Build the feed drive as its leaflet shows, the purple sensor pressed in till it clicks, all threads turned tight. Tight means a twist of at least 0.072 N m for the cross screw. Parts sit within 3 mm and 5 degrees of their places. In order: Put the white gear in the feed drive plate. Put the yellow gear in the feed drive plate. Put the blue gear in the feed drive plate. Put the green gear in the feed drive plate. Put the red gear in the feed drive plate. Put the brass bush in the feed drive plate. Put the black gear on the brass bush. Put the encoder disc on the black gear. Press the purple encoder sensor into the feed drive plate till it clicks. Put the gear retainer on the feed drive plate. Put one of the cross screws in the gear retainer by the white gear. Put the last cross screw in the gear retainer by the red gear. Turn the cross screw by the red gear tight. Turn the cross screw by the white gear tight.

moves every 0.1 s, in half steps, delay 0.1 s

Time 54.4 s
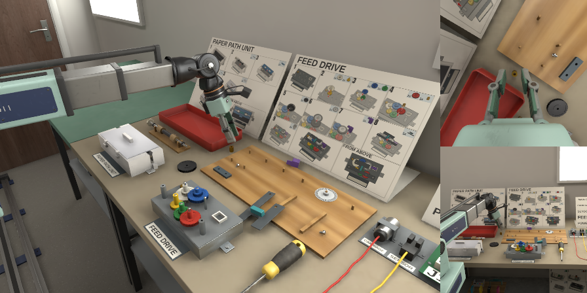C530 R499611462533594492474500403030e459557455

R497522498
R497530498
R498532499
R500530500
R500528500
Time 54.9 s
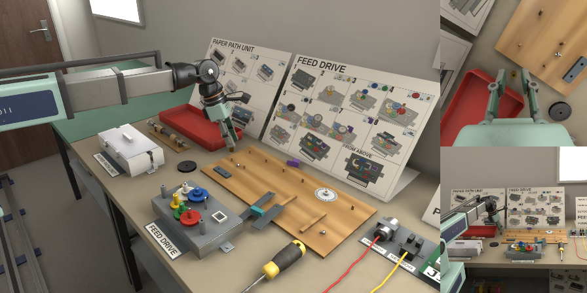C530 R499615462533594492474500403030e458560454

R500520500
hold
hold
R500500500500502500470
hold
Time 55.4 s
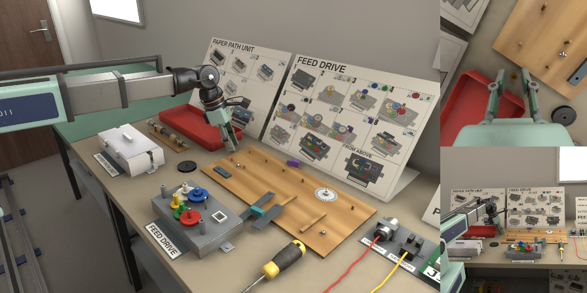C530 R499619462533594492474500403030e458564454

hold
hold
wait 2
R500476500
R501452496
R496424478
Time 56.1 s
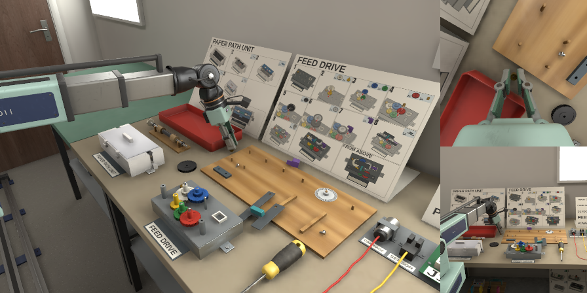C530 R499617462533594491474500404012e458563455

R492412458
R487406433
R484412417
R480434397500508500500
R476460382499516502500
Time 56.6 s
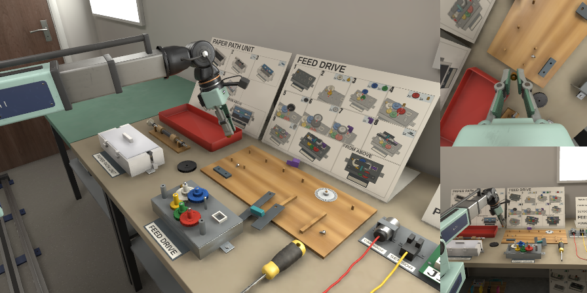C530 R497598450533594492474501404012e456548446

R474482374499524502500
R473494368499526502500
R473498368500526500500
R474500367498526499500
R474500367498526499500
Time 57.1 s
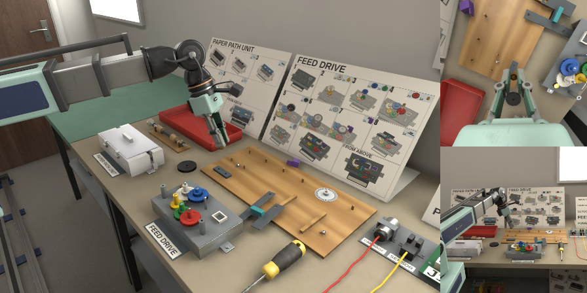C530 R491595423530594487458501409012e451544425

R474500367497524501500
R473500368500524500500
R472500370498524499500
R473502378498524499500
R478506393498522499500
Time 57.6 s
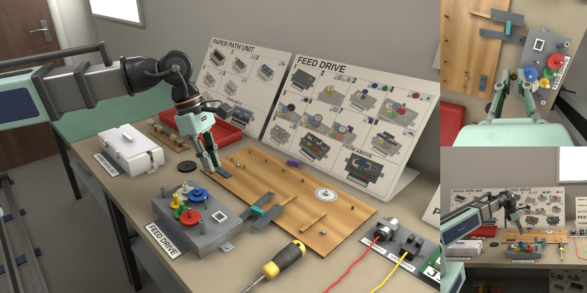C530 R485595395528594481443501418012e446544404

R484518424
R491526456497508501500
R496524481
hold
hold
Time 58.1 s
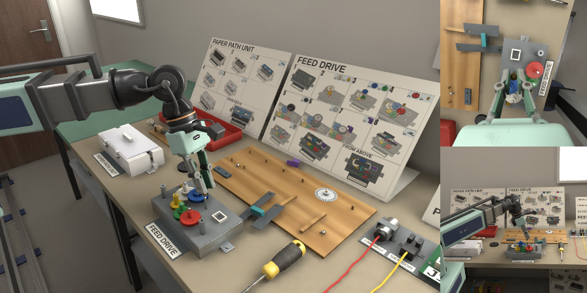C530 R483599383526594478436500423012e443547393

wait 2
R499506502
R499512502
R499520502
R500524500
R500530500
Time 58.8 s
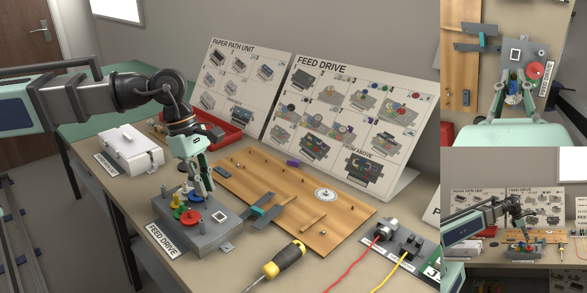C530 R483601383526594478436500423012e443549393

R500536500
R500538500
R500536500
R500524500
hold
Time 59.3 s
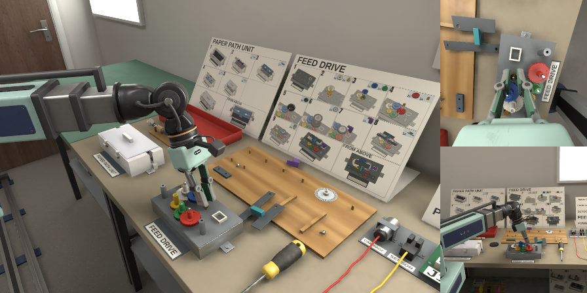C530 R483608383526594478436500423012e443555393

hold
R500502500
hold
hold
R500502500500500500510
R500502500500500500507
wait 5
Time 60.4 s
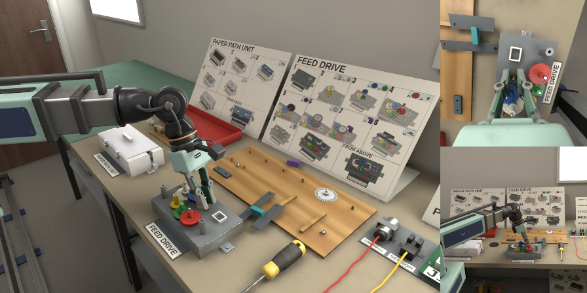C530 R483609383526594478436500423018e443556393

hold
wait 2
R500474500
R498448503500498500505
R495430518502492501500
R490432537502484501514
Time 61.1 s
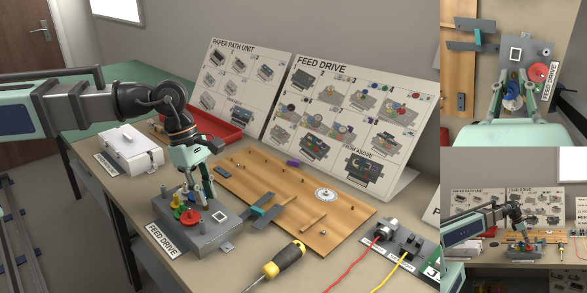C530 R482604383526594478436500423020e443553393

R484454559502472504500
R477476576501462506509
R474494589501456506500
R473498593502456504509
R472500595502456504500
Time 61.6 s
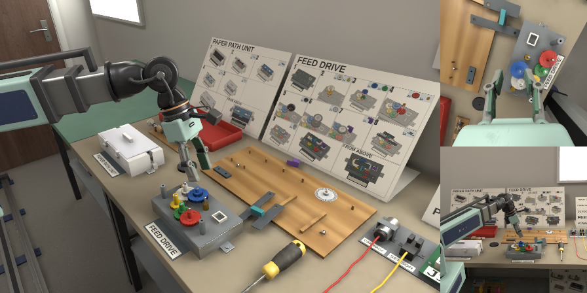C530 R479597397528595485456499410045e439546400

R474500596502454504509
R474500596503454502500
R472500595502454501510
R472502592503454499500
R474506589503456499503
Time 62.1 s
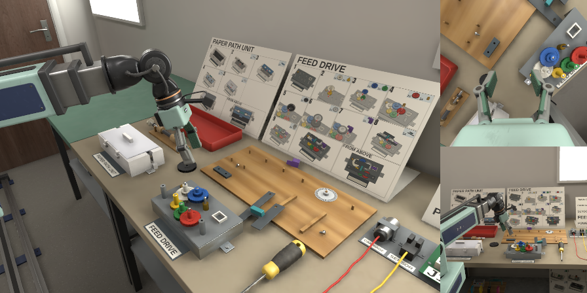C530 R473597417529596496488499401068e433545412

R477514576503466499500
R482524565500476500500
R485534555
R486544546500494500500
R488550540
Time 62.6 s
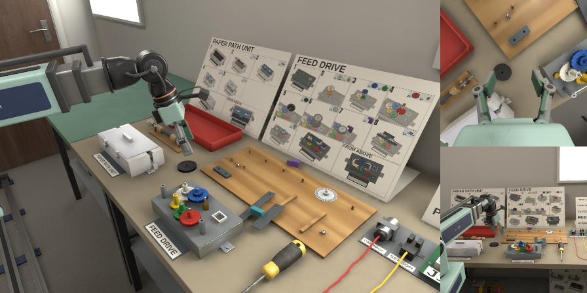C530 R469601432530596502508499400070e429548421

R490552537
R489550534
R492544530
R494530520
hold
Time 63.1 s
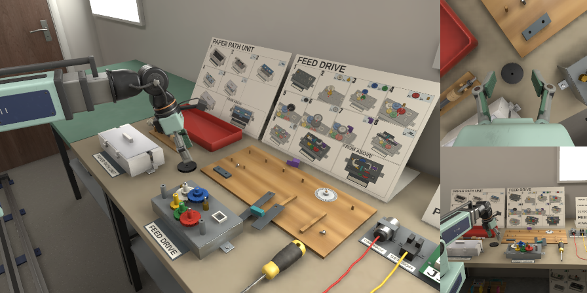C530 R467612440530595502508500400070e427557428

hold
hold
R498510499
R498522499
R498530499
R498532499
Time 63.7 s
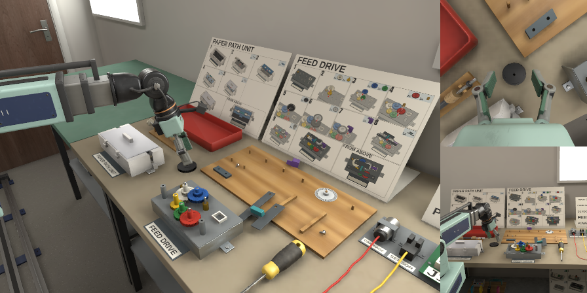C530 R466614440530595502508500400070e427559428

R498532499
R500530500
R500520500
hold
hold
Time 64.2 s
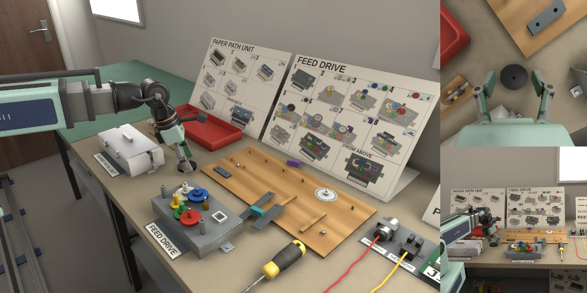C530 R466621440530595502508500400070e426564428

R500500500500500500471
hold
hold
hold
hold
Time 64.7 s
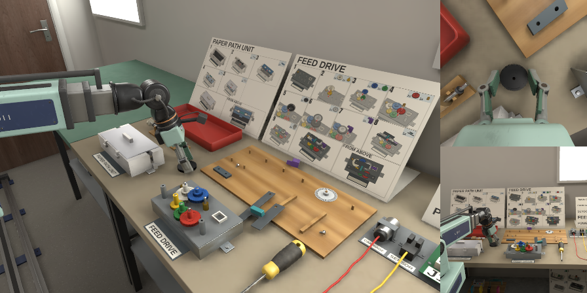C530 R466621440530595502508500400054e426565428

hold
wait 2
R500476500
R501448496
R507420478
R514406458
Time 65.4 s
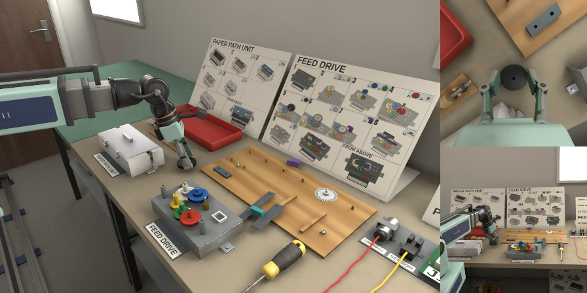C530 R466616440530595502508500400054e426562428

R520404434500502500500
R525410416500506500500
R533436394500514500500
R538464379500520500500
R540486370499526502500
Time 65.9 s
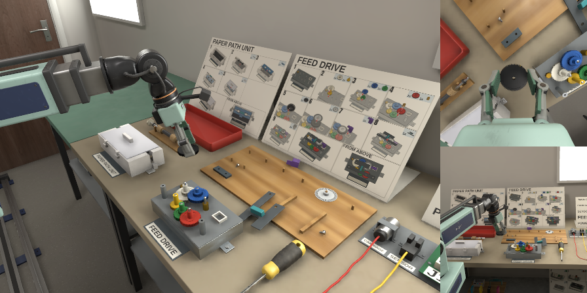C530 R471598424530595502504501400054e430547417

R542496367499528502500
R542498367500530500500
R542500367498530499500
R538502376498528499500
R533508390498524499500
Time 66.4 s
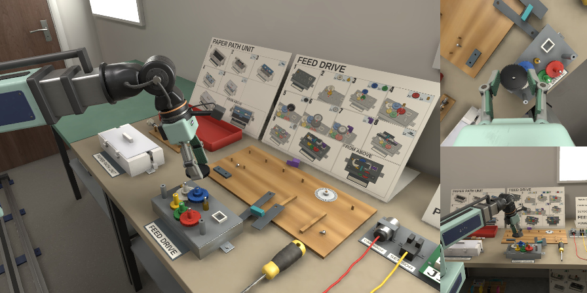C530 R480597396529596496483501401053e438545397

R524520422498516499500
R514528454498510499500
R505524482
R502514494
hold
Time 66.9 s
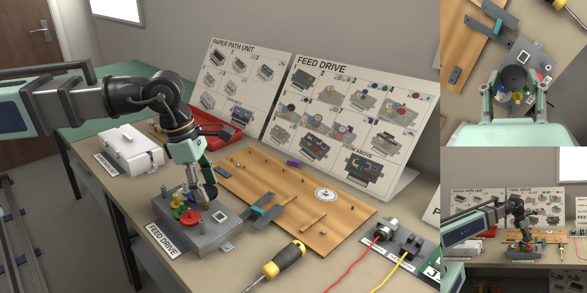C530 R483601383529596493474500403053e442548387

hold
hold
R498506499
R497512501
R497518501
R500520500
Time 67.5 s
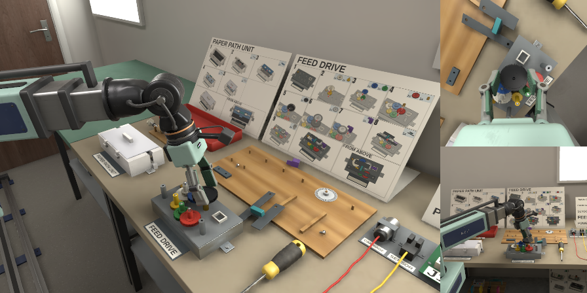C530 R483603382529595492474500403053e442550386

R500524500
R500526500
R500520500
hold
hold
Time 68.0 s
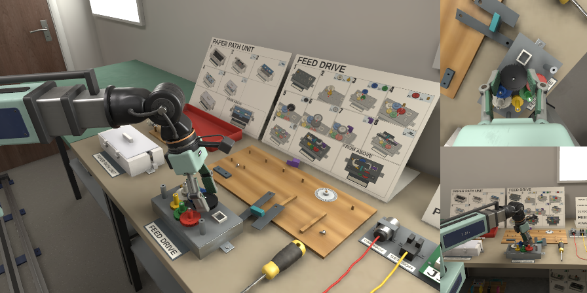C530 R483607383529595492474500403053e442553387

hold
hold
R500500500500500500510
R500500500500500500508
hold
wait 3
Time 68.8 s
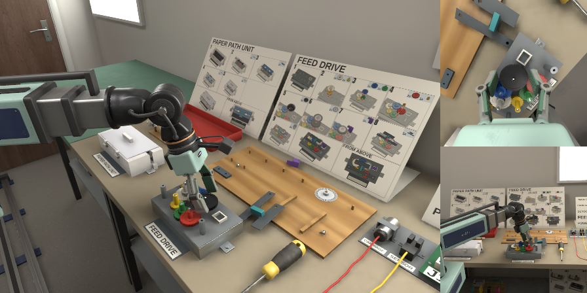C530 R483607382529595492474500403062e442554387

R500472500
R506448502500500500495
R537438510500498500500
R574448519499496497494
R609470528498496496500
R626486532499496494493
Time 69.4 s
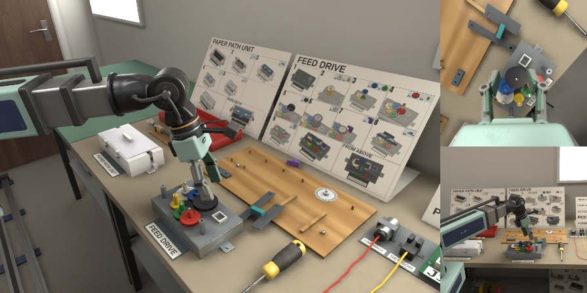C530 R488599384529595493475500403051e447547387

R631496535499494494500
R632500536499494494493
R631500535499494494500
R632500533499494494494
R633500535500494493500
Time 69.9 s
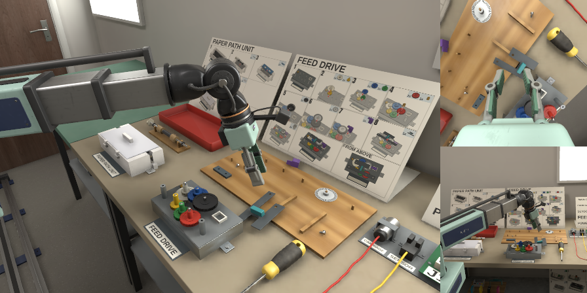C530 R515597391533594493478500402038e472546393

R631500535500494493496
R619506532
R602516528499496494500
R582526522499498497500
R565536518
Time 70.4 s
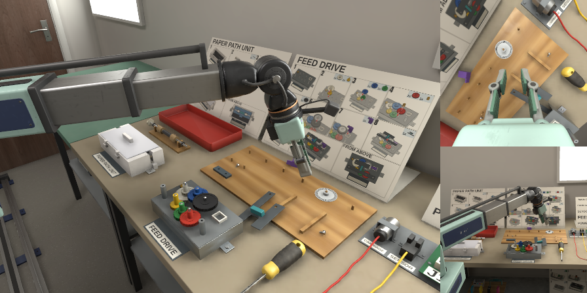C530 R542598397536593493482500402028e496547399

R553540514
R547544512
R543544512
R539542510
R526528508
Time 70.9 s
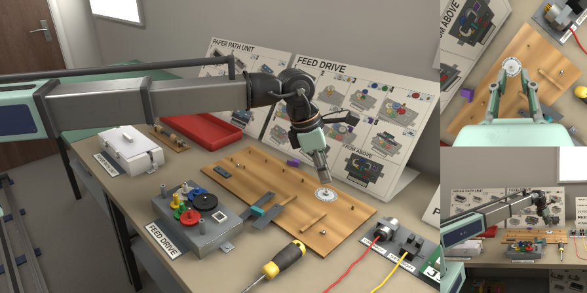C530 R554606400537593494482500402028e508554402

hold
hold
R500500500
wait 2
R499510497
R499520497
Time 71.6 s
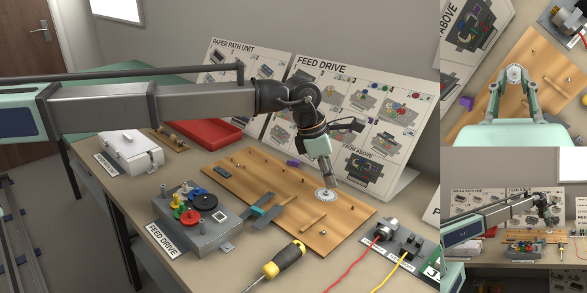C530 R557610401537593494482500402028e511557403

R499530497
R498532499
R498530499
R500528500
R500520500
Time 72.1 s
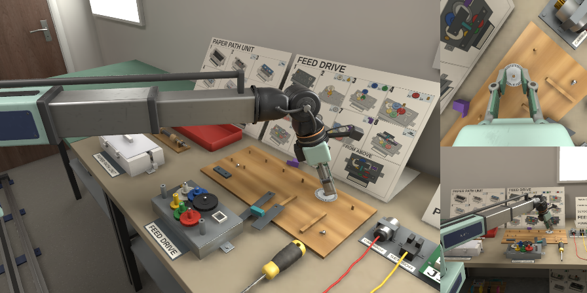C530 R557615401537593494482500402028e511562402

hold
hold
R500500500500500500472
hold
hold
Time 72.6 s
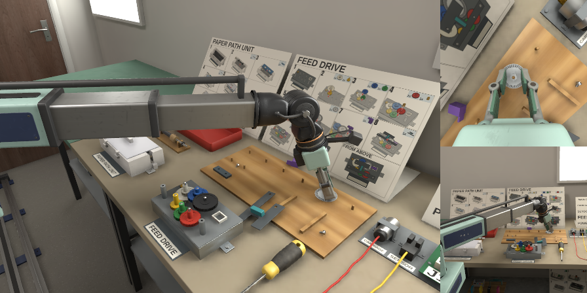C530 R557618401537593494482500402028e511564402

hold
hold
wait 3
R498474499
R494448498
R473420494
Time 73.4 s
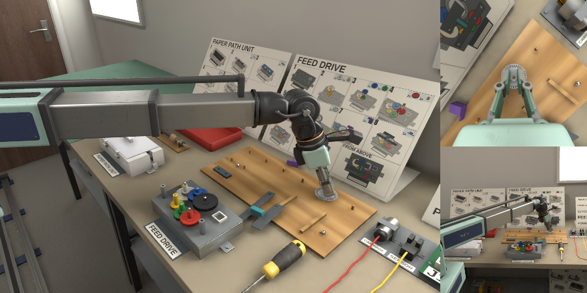C530 R557616401537593494482500402013e511564402

R448410487
R420412480
R399424475
R382448471500502500500
R373472467500504500500
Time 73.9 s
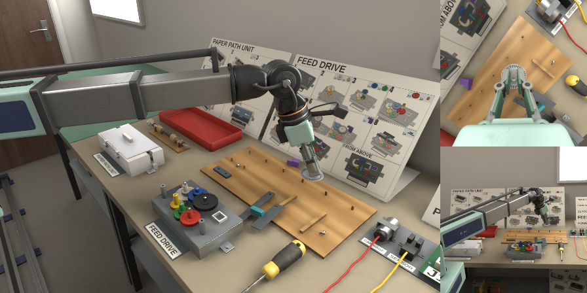C530 R543599398537592494483500402013e499549400

R367492465500506500500
R363498463500506500500
R362500465499506502500
R362500465499506502500
R364500466499506502500
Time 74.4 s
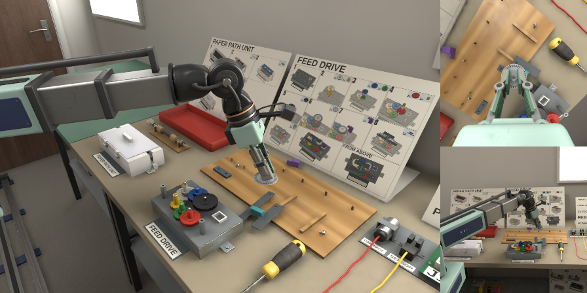C530 R514596390537592492479500402013e471546394

R364500466500506500500
R371502466500506500500
R383506469
R415518479499504502500
R450526488
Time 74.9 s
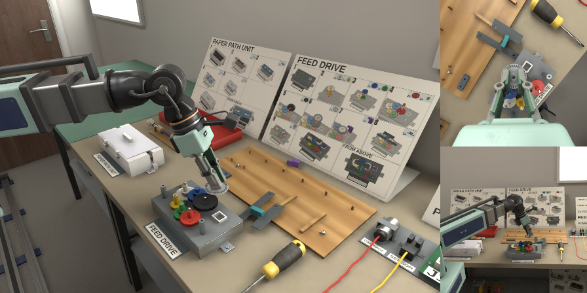C530 R487597384537592491475500403013e443546389

R479524495
hold
hold
hold
R500506500501500496500
R500510500498500492500
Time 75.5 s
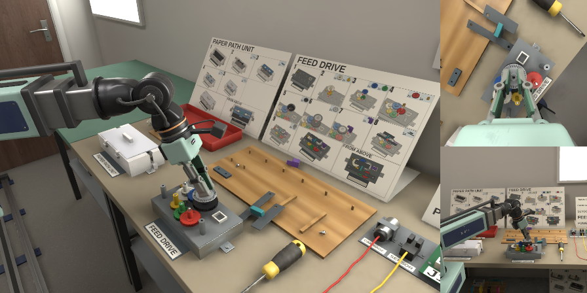C530 R483600383536593490474500403013e437549388

R500518500
R500520500
R500516500
hold
hold
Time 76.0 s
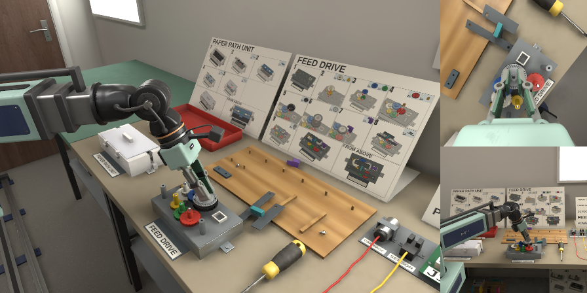C530 R483603383540591489474500403013e435553388

hold
R500500500500500500510
R500500500500500500507
hold
hold
hold
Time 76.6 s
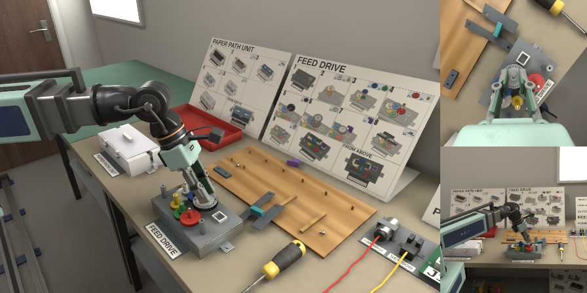C530 R483604383540591489474500403020e435553388

hold
R503474502
R508452506504504501500
R529448522522522500503
R550464541544542503504
R571484555559558506500
